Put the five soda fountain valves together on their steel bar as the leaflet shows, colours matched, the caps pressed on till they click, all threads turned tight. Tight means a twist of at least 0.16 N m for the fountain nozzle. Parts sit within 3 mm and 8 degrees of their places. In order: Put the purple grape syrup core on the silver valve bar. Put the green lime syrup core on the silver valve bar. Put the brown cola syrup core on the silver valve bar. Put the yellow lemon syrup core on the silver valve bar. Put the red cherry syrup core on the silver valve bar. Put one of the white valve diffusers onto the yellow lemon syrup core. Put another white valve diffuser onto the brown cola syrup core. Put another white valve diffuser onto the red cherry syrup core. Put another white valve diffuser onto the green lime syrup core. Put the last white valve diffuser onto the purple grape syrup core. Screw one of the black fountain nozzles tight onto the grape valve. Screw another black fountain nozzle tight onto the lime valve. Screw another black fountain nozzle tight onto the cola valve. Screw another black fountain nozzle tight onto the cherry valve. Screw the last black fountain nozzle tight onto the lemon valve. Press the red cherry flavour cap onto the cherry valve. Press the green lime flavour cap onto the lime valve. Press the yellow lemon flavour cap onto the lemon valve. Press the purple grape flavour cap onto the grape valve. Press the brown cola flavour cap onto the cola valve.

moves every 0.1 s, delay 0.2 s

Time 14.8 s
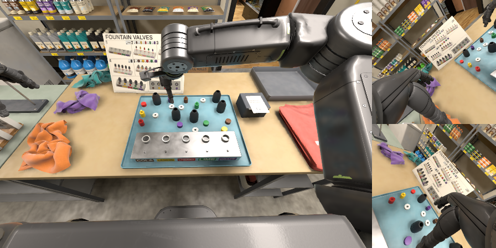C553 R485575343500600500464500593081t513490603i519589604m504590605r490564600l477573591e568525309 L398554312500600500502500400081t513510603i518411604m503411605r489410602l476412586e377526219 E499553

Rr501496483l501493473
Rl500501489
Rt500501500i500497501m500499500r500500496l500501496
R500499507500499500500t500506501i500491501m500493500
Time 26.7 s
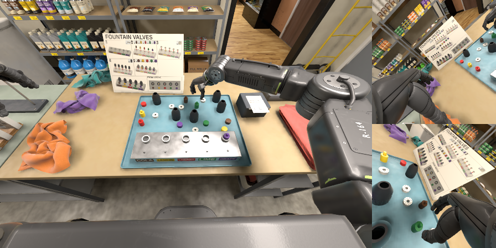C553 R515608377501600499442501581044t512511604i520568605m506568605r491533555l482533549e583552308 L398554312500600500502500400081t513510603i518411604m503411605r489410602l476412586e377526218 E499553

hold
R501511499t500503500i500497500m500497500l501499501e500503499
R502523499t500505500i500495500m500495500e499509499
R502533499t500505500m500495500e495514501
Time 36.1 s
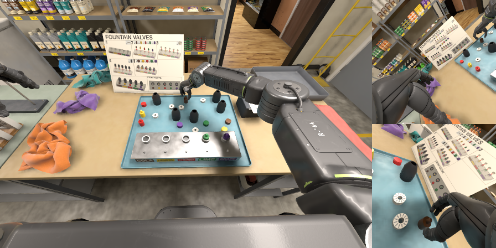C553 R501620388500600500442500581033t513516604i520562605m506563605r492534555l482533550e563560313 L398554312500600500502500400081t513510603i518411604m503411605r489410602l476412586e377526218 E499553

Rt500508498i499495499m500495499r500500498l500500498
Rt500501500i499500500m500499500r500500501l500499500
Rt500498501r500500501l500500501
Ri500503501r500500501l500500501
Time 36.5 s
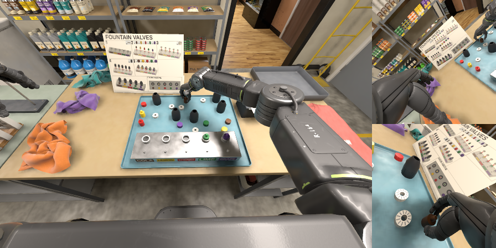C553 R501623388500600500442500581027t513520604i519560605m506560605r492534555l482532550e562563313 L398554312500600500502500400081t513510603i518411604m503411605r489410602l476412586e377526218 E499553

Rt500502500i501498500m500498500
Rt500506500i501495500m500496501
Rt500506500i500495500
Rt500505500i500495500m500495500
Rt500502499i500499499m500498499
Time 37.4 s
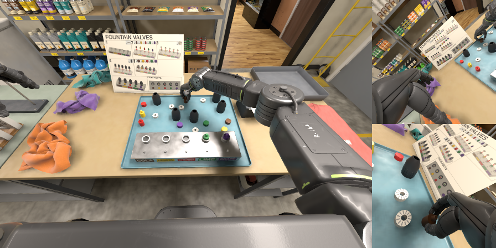C553 R501623388500600500442500581019t513524604i520556605m506556605r492534555l482533550e562563313 L398554312500600500502500400081t513510603i518411604m503411605r489410602l476412586e377526218 E499553

R500474497i499492497m500492497l500500498e504484502
R498461494r500500498l500500498e507476502
R491453482i499493498r500500498l500500498
R482452467
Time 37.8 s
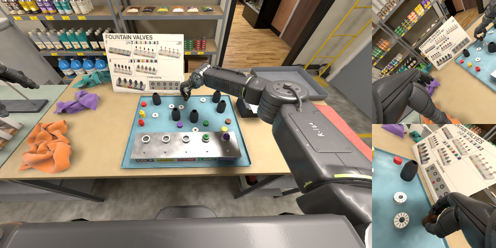C553 R501618387500600500442500581017t512525604i520555605m505555605r492533552l482533547e563560313 L398554312500600500502500400081t513510603i518411604m503411605r489410602l476412586e377526218 E499553

R473465451m500494498r500500498l500501498
R466481440
R463493435e499487500
R461498433r500501499l500501499e492489501
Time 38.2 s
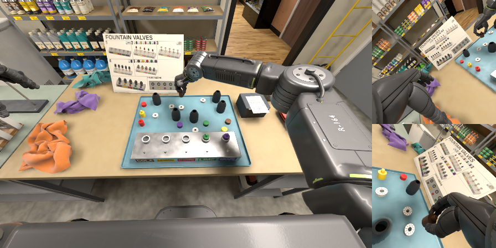C553 R492603373500600501442500582017t512525604i520555605m505555605r492533549l482534544e569549313 L398555312501600500502500400081t513510603i518411604m503411605r489410602l476412586e377526218 E499553

R461500433e486491502
R461500432e479495503
R462500432r500501499l500501499e475496503
R462500433
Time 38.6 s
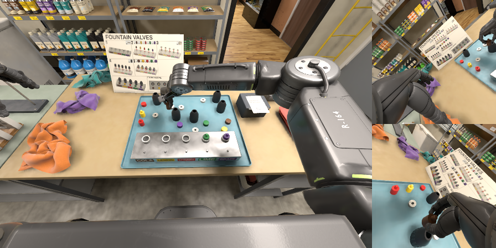C553 R480602353500600501442499582017t512525604i520555605m505555605r492534548l482535544e567546313 L398554312501600500502500400081t513510603i518411604m503411605r489410602l476412586e377526218 E499553

R465501438
R468502444
R476504456r499501499
R483506468
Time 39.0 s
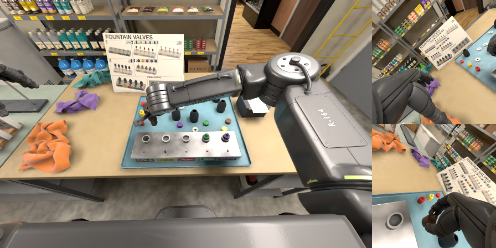C553 R465603328500600500442500582017t512525604i520555605m505555605r492535548l482535543e554545315 L399554312500600500502500400081t513510603i518411604m503411605r489410602l476412586e377526219 E499553

R491506482
R496505490
R499503496
hold
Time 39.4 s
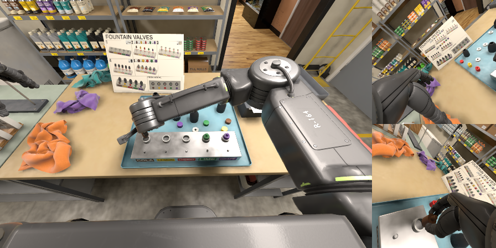C553 R460605320500600500442500582017t512525604i520555605m505555605r491536547l482536543e548547315 L399554313500600500502500400081t513510603i518411604m503411605r489410602l476412586e377526219 E499553

hold
hold
R501504498e498499500
R501508498
R501510498
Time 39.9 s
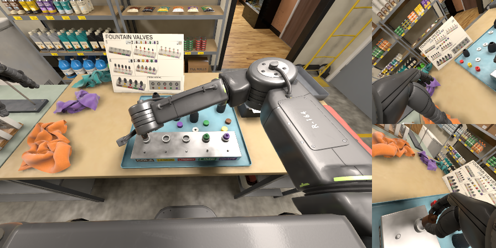C553 R460606320500600500442500581017t512525604i520555605m505555605r491536547l481536543e548547314 L399554313500600500502500400081t513510603i518411604m503411605r489410602l476412586e377526219 E499553

R501510499
R500511499
R501512499
R501511499t501510497i499495499m500495498
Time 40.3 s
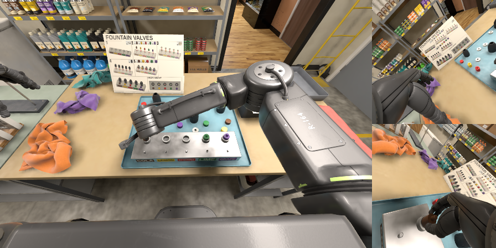C553 R460609319500600500442500581017t512525604i520555605m505555605r491536547l481536543e547549315 L399555312500600500502500400081t513510603i518411604m503411605r489410602l476412586e377526219 E499553

R501509500t500506498i500499500
R501509501t498505499
Rt498503499m500497500
Rt497501500
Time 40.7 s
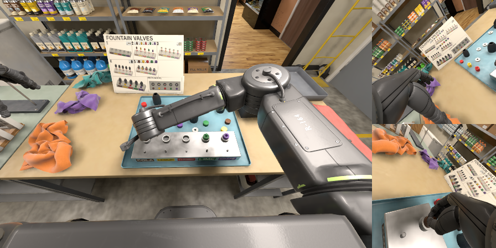C553 R459611320499600500442499581000t517537601i519546602m505550602r491536547l481536543e547551315 L398555313500600500502500400081t513510603i518411604m503411605r489410602l476412586e377526220 E499553

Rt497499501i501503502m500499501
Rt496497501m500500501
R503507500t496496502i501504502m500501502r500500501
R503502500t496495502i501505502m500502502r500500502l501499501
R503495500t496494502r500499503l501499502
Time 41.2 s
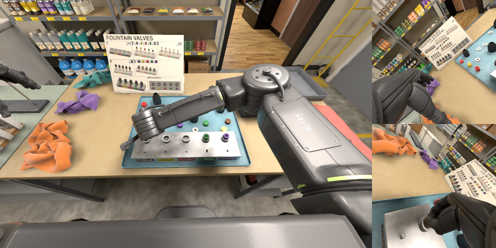C553 R459611320499600501442499581000t517535602i519546603m505549603r491536547l481536543e547551315 L399555313500600500502500400081t513510603i518411604m503411605r489410602l476412586e377526220 E499553

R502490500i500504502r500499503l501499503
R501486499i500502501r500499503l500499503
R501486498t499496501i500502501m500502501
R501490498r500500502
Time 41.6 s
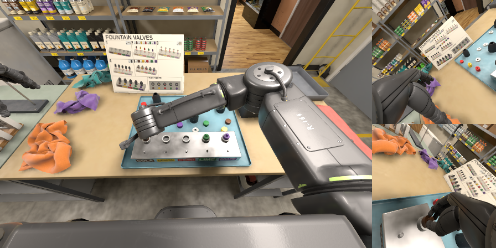C553 R460609319500600500442500581009t513530604i520551605m505551605r491535550l482534545e547550314 L399555313501600500502500400081t513510603i518411604m503411605r489410602l476412586e377526219 E499553

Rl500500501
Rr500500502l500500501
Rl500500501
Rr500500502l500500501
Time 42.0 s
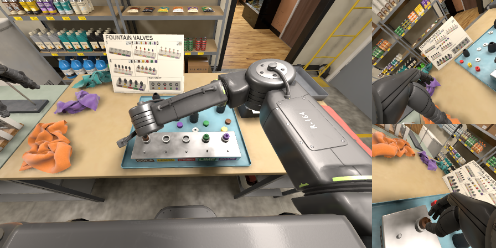C553 R460606319500600500442500581014t512526604i520553606m505553606r491534553l482534547e548548315 L399555313500600500502500400081t513510603i518411604m503411605r489410602l476412586e377526219 E499553

Rl500500501
hold
Rr500499501l501500501
Rt500498500i500502500m500502500
Rt500492500i500508500m500508500
Rt500487500i500513500m500513500l500499501
Rt500487500i500512500m500512500
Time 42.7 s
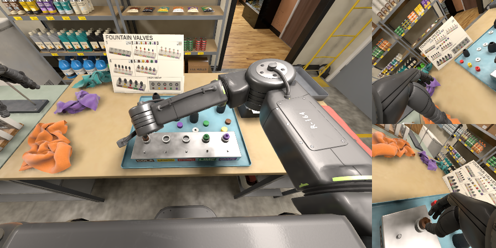C553 R460606319500600500442500581017t512525604i520554606m505554606r491534556l482534549e548548314 L399555313500600500502500400081t513510603i518411604m503411605r489410602l476412586e377526219 E499553

R501499500
R500496502
R498493507500501500500e499493500
R495492518 Le500501501
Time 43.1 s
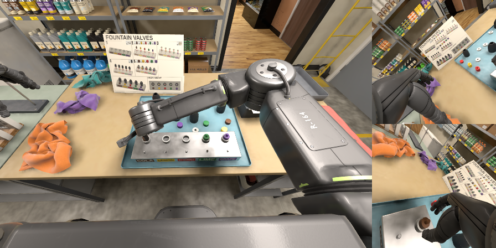C553 R460606320500600500442500581044t512511605i520567606m505568606r491533556l482533550e548548314 L399555313500600500502500400081t513510603i518411604m503411605r489410602l476412586e377526219 E499553

R490492531500502500500
R485495545500503500500
R481495556500504500500
R479498562501504501500e475523496 Le500499501
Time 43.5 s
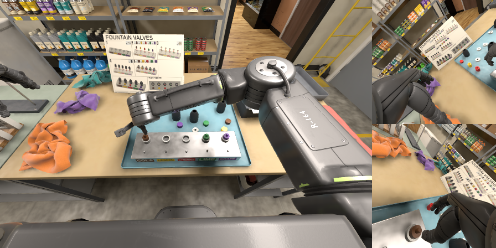C553 R457603327501600500443501582044t512511605i520567606m505568606r491533556l482533550e546546314 L399554313500600500502500400081t513510603i518411604m503411605r489410602l476412586e377525219 E499553

R479499563501505501500e468527494
R482504558501504501500
R484509551501504501500
R489513537
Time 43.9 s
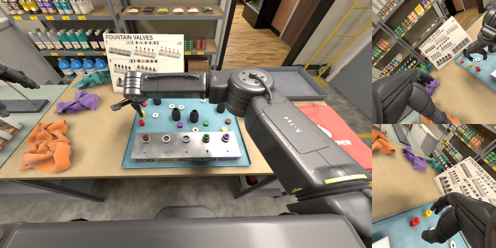C553 R450603349501600499448502585044t512511605i520567606m505568606r491533556l482533550e538552313 L399555312500600500502500400081t513510603i518411604m503411605r489410602l476412586e377525219 E499553

R493515523502502501500
R498512511
R500507504
hold
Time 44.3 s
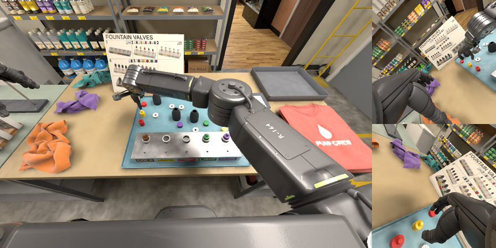C553 R446607361500600499450501587044t512511605i520567606m505568606r491533556l482533550e527557310 L399554312500600500502500400081t513510603i518411604m503411605r489410602l476412586e378525218 E499553

hold
R500500499
hold
hold
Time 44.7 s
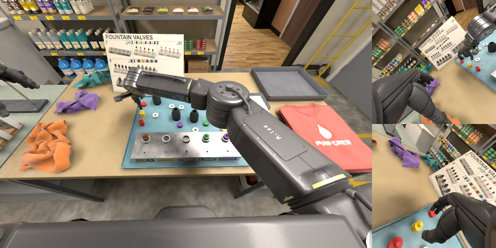C553 R446609362500600500450500587044t512511605i520567606m505568606r491533556l482533550e526558309 L399554312500600500502500400081t513510603i518411604m503411605r489410602l476412586e377525218 E499553

R501511498t500504500i500497500m500497500
R501523498t500506500i500495500m500494500
R501532498i500495500
R501533499t500505499m500498499
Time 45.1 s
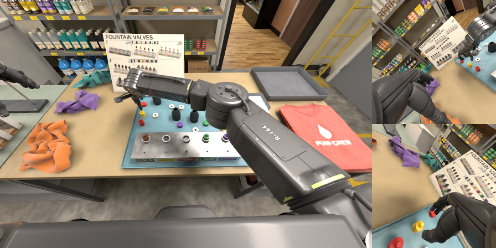C553 R446612362500600500450500587039t512514605i520565606m505565606r491533556l482533550e525560309 L399554312500600500502500400081t513510603i518411604m503411605r489410602l476412586e377525219 E499553

R501527499t500501500m500499500e493520493
R501518499t500503499i500497499m500497499
Rt500500501i500499499m500499500
hold
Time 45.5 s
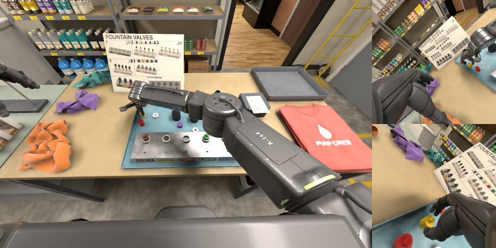C553 R445623362500600500450500587031t512518604i520561605m505561605r491533556l482533550e524567307 L399555312500600500502500400081t513510603i518411604m503411605r489410602l476412586e377525218 E499553

Rt500499500i500501500
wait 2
Rt500503500i500499500m500498500
Rt500505500i500496500m500495500
hold
Rt500504500i500497500m500495500
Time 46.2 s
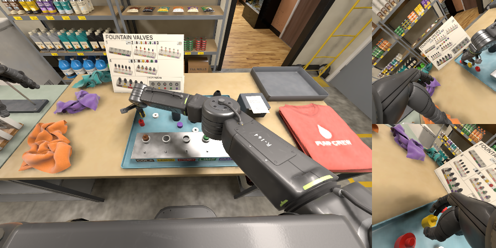C553 R445623362500600500450500587030t512518604i520561605m505561605r491533556l482533550e523567306 L399555312500600500502500400081t513510603i518411604m503411605r489410602l476412586e377525218 E499553

Rt500503500i500497500m500496500
Rt500501500i500497500m500499500
R502494499t500499500i500496501
R502487498t500504499i500501500m500497499
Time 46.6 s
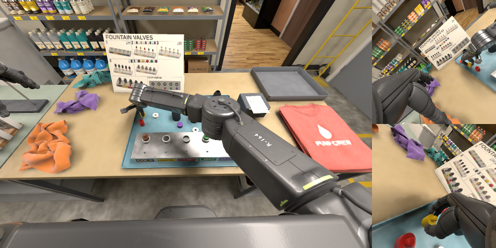C553 R445623362500600500450500587021t513522605i520555605m505555606r491533556l482533550e523567306 L399555312500600500502500400081t513510603i518411604m503411605r489410602l476412586e377525218 E499553

R503473497t501510498i500498499m500495498r500500498l501501498
R506462493t501511497m500494498
R517456481500499500500t500508498m500495498r500500497l501500498
R528457467500498500500t500508498i499497499m499494498l500500498
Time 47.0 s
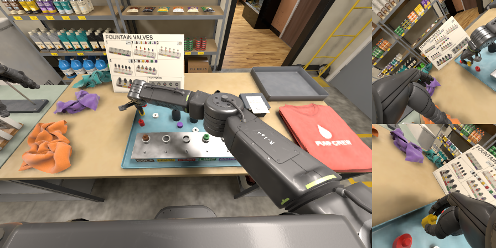C553 R446618362500600500450500587019t513524604i520555605m505555605r491533555l482533549e525566307 L399555312501600500502500400081t513510603i518411604m503411605r489410602l476412586e377525218 E499553

R540469454500497500500t500510498i499496499m499493498r500500498e557484516
R548484445499496499500t501511497m500493497r500500498l500500498
R551495441499496499500t501513496i499495499m500492497r500500498e560487506
R551499440498496499500r500500498l500501498e555484502
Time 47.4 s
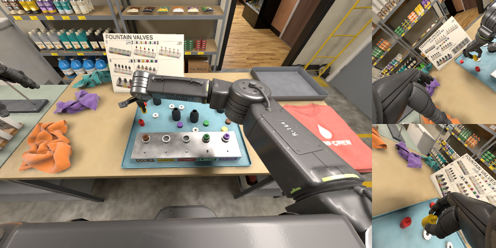C553 R458604348499600501448498585018t513524604i520554605m505555605r492533552l482533546e545558314 L399554312501600500502500400081t513510603i518411604m503411605r489410602l476412586e377525218 E499553

R547500444498496499500t500514496i499494498m500491497r500500498e546472500
R543502449498496499500r500501498l500501498e536467497
R534503460e527473497 Le499502502
R526504470498498499500
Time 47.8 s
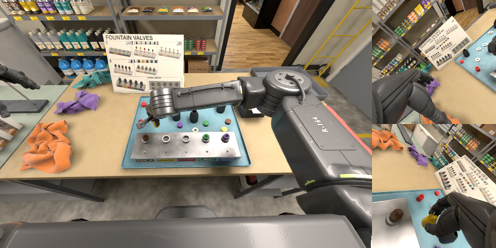C553 R474603328499600502444498583017t513524604i520554605m505554605r492533549l482534544e563550314 L398554312501600500502500400081t513510603i518411604m503411605r489410602l476412586e377525219 E499553

R516503481
R509504489r500501499l500501499
R504502495t500510498i500498500m499493498
Rr500501499
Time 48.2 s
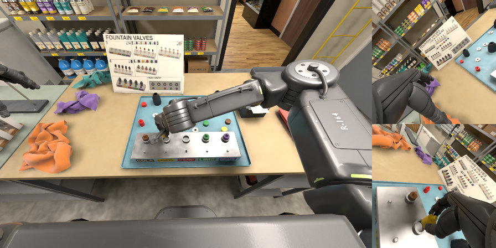C553 R480605320500600500442500582017t513524604i520554605m506554605r492534548l482535543e568548313 L398555313500600500502500400081t513510603i518411604m503411605r489410602l476412586e377526219 E499553

Rt500510497r500501499
Ri499496499m500493497
hold
hold
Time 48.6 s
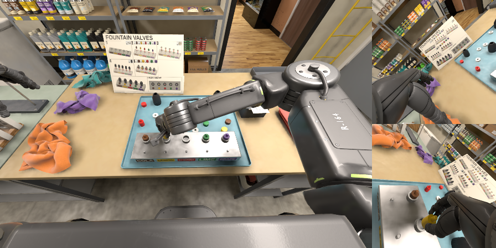C553 R481606320500600500442500582018t513524604i520554605m505555606r492536547l481536542e569548313 L398555313501600500502500400081t513510603i518411604m503411605r489410602l476412586e377526219 E499553

R500503499
R499507499
R500509499
R500510499
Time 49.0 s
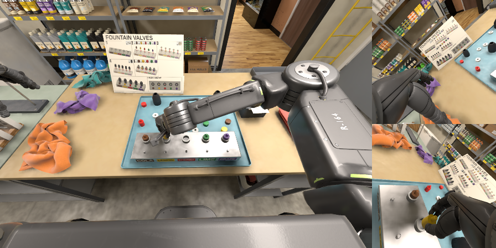C553 R480607320500600500442500582018t513524604i520554605m505554605r492536547l481536542e568548313 L398555313500600500502500400081t513510603i518411604m503411605r489410602l476412586e377526219 E499553

R501511499
R501513499
R501511499
R501508499
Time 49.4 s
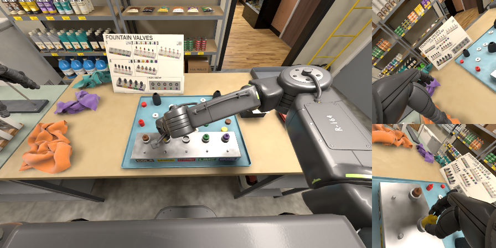C553 R480611320500600500442500582018t513524604i520554605m505554605r492536547l481536542e568551313 L398555313500600500502500400081t513510603i518411604m503411605r489410602l476412586e377526219 E499553

hold
hold
hold
R501500499t499506499i500499500m500497499
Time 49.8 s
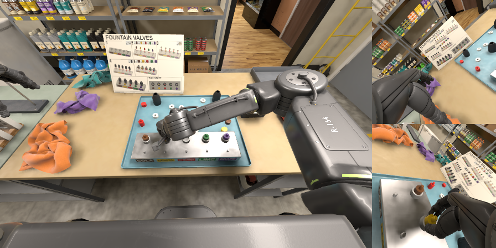C553 R480613320500600500442500582018t513524604i519554605m505554605r492536547l481536542e568553313 L398555313500600500502500400081t513510603i518411604m503411605r489410602l476412586e377526219 E499553

R501500499500499500500t499500500i500500501m500499500
Rt500499500i500501500m500501500
R501499499500500500500t500499500i500502500m500502500
R501494499t500498500i500503500m500502500
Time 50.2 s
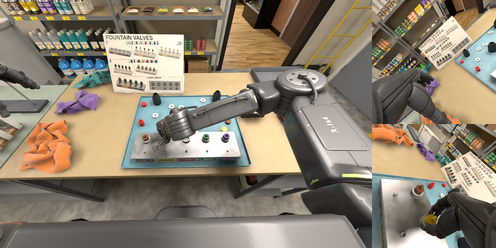C553 R480613320500600500442500581020t512522605i520555606m505555606r492536547l481536542e568553313 L398555313500600500502500400081t513510603i518411604m503411605r489410602l476412586e377526219 E499553

R500488500t500497500i500503500m500503500
R494478505t500492500i500508500m500509500r500500502l500499503e494483501 Le500500500
R485472512t500490500i500510500m500511500r500499503
R470476525r500499506l501497504
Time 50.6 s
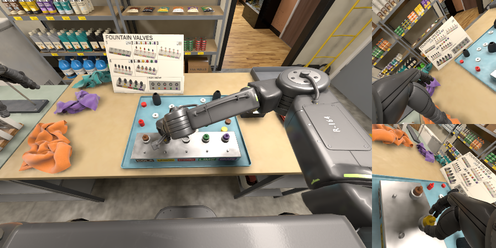C553 R480609321500600500442500582029t512519605i520559605m505560606r492536547l481535543e567550313 L398555313500600500502500400081t513510603i518411604m503411605r489410602l476412586e377526219 E499553

R455485536r500499505l501499504
R447493544i500502500
R444498546r500500502l500500502
R448501543r500500502
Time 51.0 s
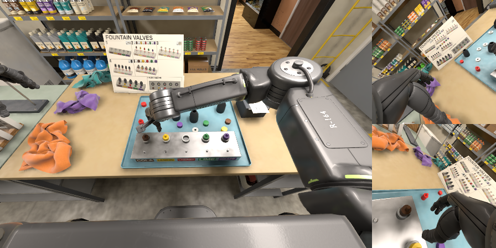C553 R466603332501600499442501581044t512511605i520567606m505568606r492534553l482533548e555547315 L398555313500600500502500400081t513510603i518411604m503411605r489410602l476412586e377526219 E499553

R455505538l500500501e451526493
R468511527e463532493 Le499502501
R481517516e477530493
R492515507e488518496
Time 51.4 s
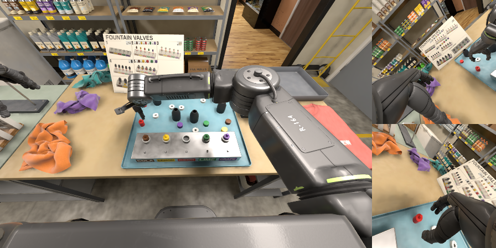C553 R450605346501600498442502581045t512511605i520568606m505568606r492534555l482533549e538555313 L399555312500600500502500400081t513510603i518411604m503411605r489410602l476412586e377526218 E499553

R498509503
R500504500
hold
hold
